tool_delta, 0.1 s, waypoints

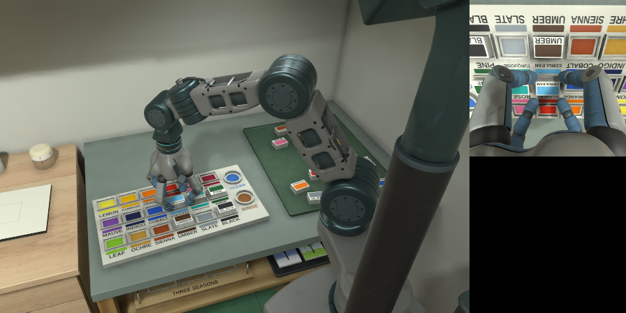R -154 724 759, 0 100 1, -92 0 39, 55, tips 0 -37 157, 36 0 157, 0 37 157, -37 0 157. Base. Camera 774, 0 62 79, 100 0 0

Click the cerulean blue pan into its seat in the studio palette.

R500500492500500499470t500514500i487500500m500485500r514500500 B500500500
